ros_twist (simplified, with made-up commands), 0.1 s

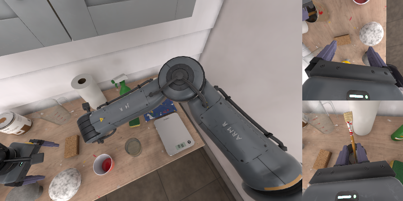R 558 159 1016, 70 25 -67, 33 -94 -1, 28. L 399 313 1102, 7 -4 -100, -87 48 -9, 94. Camera 223 -27 1563, 49 -21 -85, -39 -92 0

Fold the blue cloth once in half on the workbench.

right_twist: {linear: {x: -0.095, y: -0.105, z: 0.116}, angular: {x: 0.01, y: 0.40, z: -0.28}}
right_gripper: {position: 0.028}
left_twist: {linear: {x: 0.000, y: 0.000, z: 0.000}, angular: {x: 0.00, y: 0.00, z: 0.00}}
left_gripper: {position: 0.094}
